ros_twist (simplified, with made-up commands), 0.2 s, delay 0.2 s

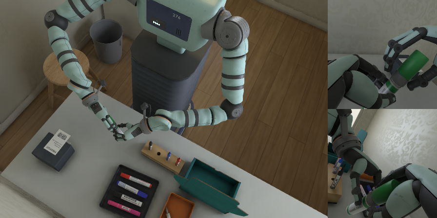R 475 -20 171, 0 51 -86, 55 72 42, 35, tips 13 15 104, 18 63 105, 4 63 105. L 474 2 143, -1 -84 -54, -100 1 0, 16, tips 12 -24 104, 17 -52 106, 3 -53 105. Base. Camera 803 296 1181, -44 -15 -89, -48 87 9

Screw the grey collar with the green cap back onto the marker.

right_twist: {linear: {x: -0.006, y: -0.001, z: 0.003}, angular: {x: 0.02, y: -1.02, z: 1.71}}
right_gripper: {position: 0.035}
right_thumb: {thumb_x: 0.000, thumb_y: 0.000, thumb_z: 0.000}
right_index: {index_x: 0.000, index_y: 0.000, index_z: 0.000}
right_middle: {middle_x: 0.000, middle_y: 0.000, middle_z: 0.000}
left_twist: {linear: {x: -0.002, y: -0.002, z: 0.001}, angular: {x: 0.00, y: 0.00, z: 0.00}}
left_gripper: {position: 0.001}
left_thumb: {thumb_x: 0.000, thumb_y: 0.000, thumb_z: 0.000}
left_index: {index_x: 0.000, index_y: 0.000, index_z: 0.000}
left_middle: {middle_x: 0.000, middle_y: 0.000, middle_z: 0.000}
cmd_vel: {linear: {x: 0.000, y: 0.000}, angular: {z: 0.00}}
